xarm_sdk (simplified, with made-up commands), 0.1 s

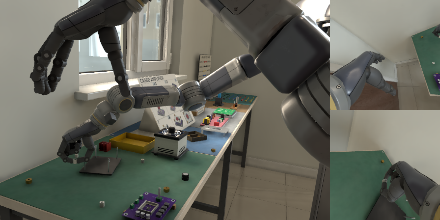R 672 -43 46, 9 3 -100, 97 23 10, 1, tips 18 34 106, 19 56 108, 7 44 63, -10 41 57, -22 41 52. L 528 303 327, 0 0 -100, -100 0 0, 96, tips 15 12 123, 21 -106 124, 4 -106 125, -13 -107 122, -28 -104 102. Base. Camera 402 720 386, 1 -98 -21, -100 -2 5
right.set_servo_cartesian([672.3, -43.4, 45.7, 174.5, -0.2, 103.5])
right.set_gripper_position(5)
right.move_thumb(18.0, 34.3, 106.0)
right.move_index(18.9, 56.0, 107.8)
right.move_middle(6.6, 43.9, 63.4)
right.move_ring(-9.5, 41.1, 56.8)
right.move_little(-21.5, 41.1, 51.7)
left.set_servo_cartesian([528.4, 303.2, 326.8, 179.9, -0.1, -90.0])
left.set_gripper_position(850)
left.move_thumb(15.1, 12.0, 123.1)
left.move_index(21.1, -105.7, 124.2)
left.move_middle(4.0, -106.2, 125.3)
left.move_ring(-12.5, -106.9, 121.5)
left.move_little(-28.1, -104.4, 102.2)
base.move(0.0, 0.0, 0.0)

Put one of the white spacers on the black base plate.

right.set_servo_cartesian([661.3, -73.9, 71.5, 174.5, -0.1, 111.0])
right.set_gripper_position(0)
right.move_thumb(18.1, 39.3, 103.5)
right.move_index(19.9, 50.3, 105.0)
right.move_middle(6.6, 44.9, 62.7)
right.move_ring(-10.5, 42.1, 55.9)
right.move_little(-21.4, 41.6, 51.2)
left.set_servo_cartesian([528.2, 302.5, 326.9, 179.9, 0.0, -90.0])
base.move(-0.1, -0.1, 0.0)
